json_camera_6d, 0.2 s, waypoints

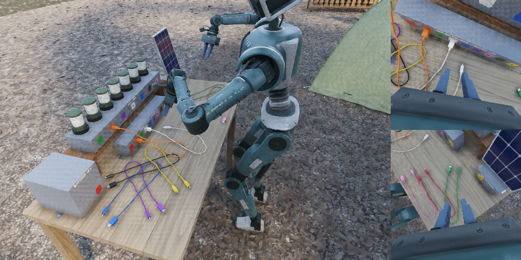R 65 -462 1566, -28 92 26, -74 -38 56, 26. L -146 -91 1255, -33 71 62, 17 -61 78, 29. Base. Camera 813, -5 -79 -61
{"right": {"position": [0.065, -0.462, 1.566], "rotation": [-0.614, 0.036, -0.788, -0.737, -0.383, 0.557], "gripper": 0.026}, "left": {"position": [-0.146, -0.091, 1.255], "rotation": [-0.930, -0.358, -0.082, 0.165, -0.608, 0.777], "gripper": 0.029}, "base": [0.000, 0.000, 0.000]}

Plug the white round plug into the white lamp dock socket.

{"right": {"position": [0.065, -0.462, 1.566], "rotation": [-0.614, 0.036, -0.788, -0.737, -0.383, 0.557], "gripper": 0.026}, "left": {"position": [-0.146, -0.075, 1.302], "rotation": [-0.934, -0.343, -0.101, 0.139, -0.609, 0.781], "gripper": 0.029}, "base": [0.000, 0.000, 0.000]}
